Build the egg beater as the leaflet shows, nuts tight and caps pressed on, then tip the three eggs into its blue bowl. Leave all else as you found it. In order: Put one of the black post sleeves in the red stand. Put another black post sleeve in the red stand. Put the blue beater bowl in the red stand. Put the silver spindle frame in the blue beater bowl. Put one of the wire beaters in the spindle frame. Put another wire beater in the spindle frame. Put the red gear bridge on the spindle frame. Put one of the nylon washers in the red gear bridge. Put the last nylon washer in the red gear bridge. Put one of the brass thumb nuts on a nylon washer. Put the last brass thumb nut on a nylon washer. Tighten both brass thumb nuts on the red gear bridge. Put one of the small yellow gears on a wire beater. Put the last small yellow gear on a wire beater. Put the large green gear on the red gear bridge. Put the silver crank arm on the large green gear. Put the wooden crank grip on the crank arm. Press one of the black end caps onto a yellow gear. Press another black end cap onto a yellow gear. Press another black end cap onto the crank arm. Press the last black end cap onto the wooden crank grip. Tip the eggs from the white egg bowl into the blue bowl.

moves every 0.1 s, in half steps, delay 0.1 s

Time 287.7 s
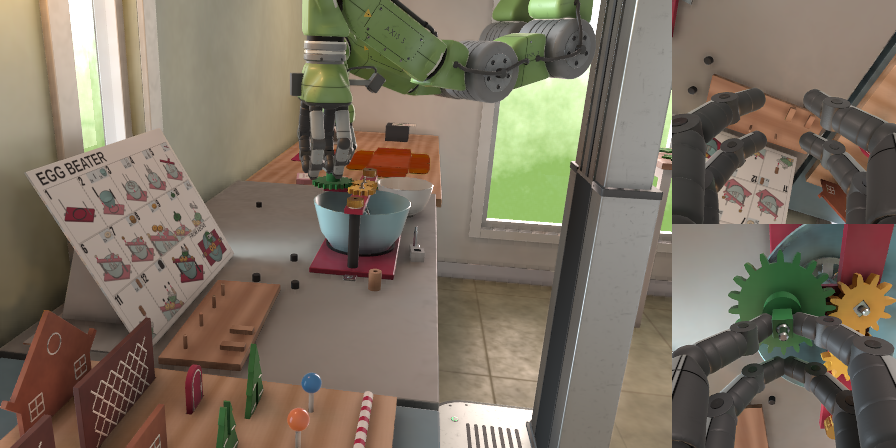C517 R505562564502600500599498487009t518487646i518512647m482505645r482494645e572515598 L502541467500600500527500404027t519521647i518479647m482479647r482521647e566507502

R503480503t500499500i500501500m500501500r500499500
R504466501500502500500t500498499i500501499m500501499r500499499
R514460496501508501500t500494500i500505500m500507500r500493500
R532464491500518503500t500488501i500511500m500516501r500484501
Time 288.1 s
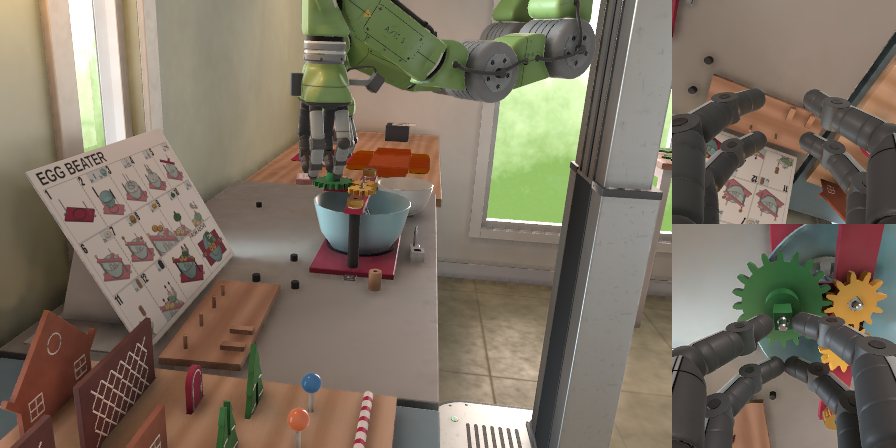C517 R506558564502600500599498486013t518485645i518514646m482508645r482492645e572513598 L502541467500600500527500404027t519521647i518479647m482479647r482521647e566507502

R564470482500534506500t500489501i500511500m500517501r500484501
R591478474500550508500t500494501r500488501
R609490468499564513500t500499500
R616500467498574514500
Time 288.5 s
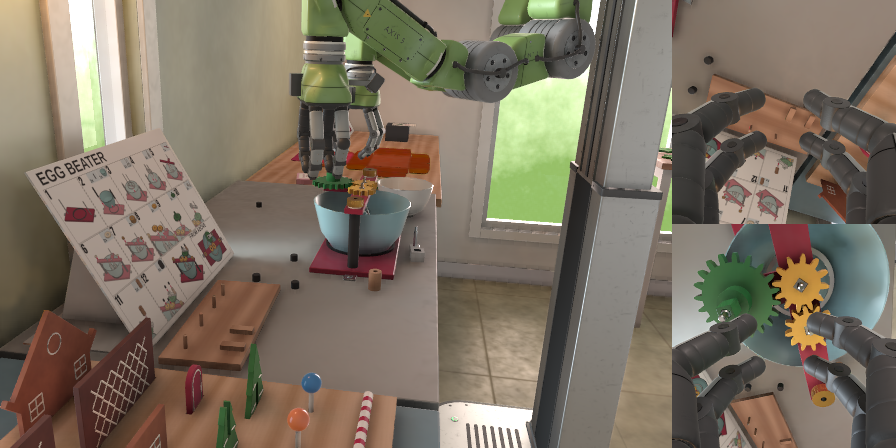C517 R519552560497600500591503459036t518473647i518525646m482524646r482476646e580515598 L502542467500600500527500404027t519521647i518479647m482479647r482521647e566507502

R617516465494580513500
R612534468491582513500m500501500
R603554472489582515500
R596568476487580515500
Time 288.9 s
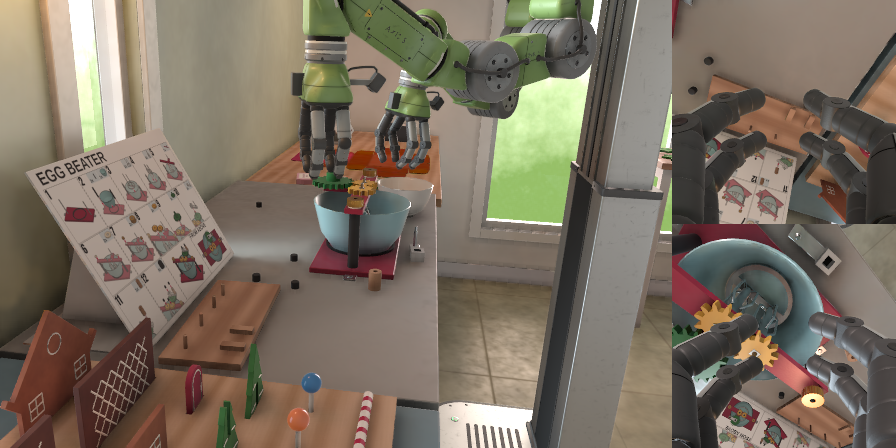C517 R542557553485599501554509416036t518474646i518526646m482526646r482475647e597526602 L503541467500600500527500404027t519521647i518479647m482479647r482521647e566507502

R585582480485572514500
R573592482485564511500e550506550
R554598484488548508500
R539596486490532505500
